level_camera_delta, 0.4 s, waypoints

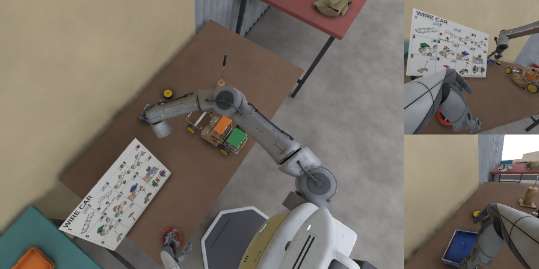R -232 1122 584, -56 79 27, 46 3 89, 64, tips 10 -4 134, 16 106 135, 7 47 80, -11 44 71. L -67 1111 -13, 45 64 62, 81 0 -59, 39, tips 12 -13 134, 16 -89 135, 7 -47 80, -11 -43 72. Base. Camera 1204, 1 93 38, 100 -1 0

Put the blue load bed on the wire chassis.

R494512502500500500508t499495499i500505500m500500500r500500500 L500500500500500500501t500500500i500500500m500500500r500499500 B500500500
